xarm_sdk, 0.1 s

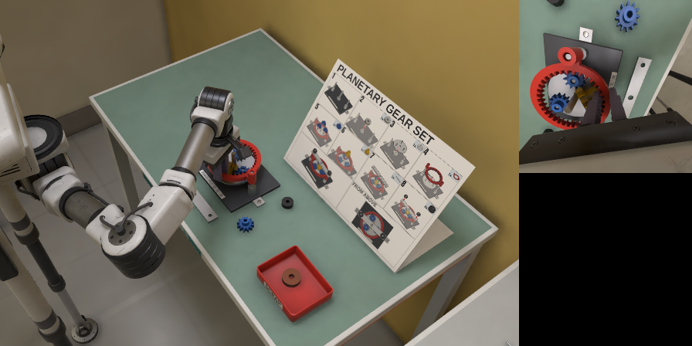R 614 -90 928, 0 0 -100, -84 -54 0, 16. Base. Camera 311 -909 1932, 29 59 -76, 90 -44 0
arm.set_servo_cartesian([614.2, -89.5, 927.6, 179.8, 0.1, -57.0])
arm.set_gripper_position(121)
base.move(0.0, 0.0, 0.0)

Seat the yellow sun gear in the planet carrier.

arm.set_servo_cartesian([615.0, -87.8, 924.6, 180.3, 0.1, -57.0])
arm.set_gripper_position(1)
